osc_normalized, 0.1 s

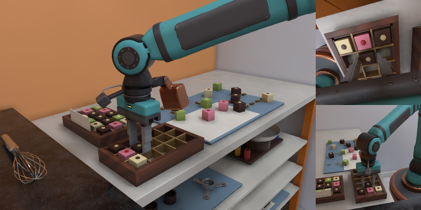R 480 496 50, 0 0 -100, 96 29 0, 41. Camera -91 720 371, 85 -41 -34, -45 -89 -3

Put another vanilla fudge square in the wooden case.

[0.021, -0.036, 0.061, -0.001, 0.000, 0.014, 0.25]
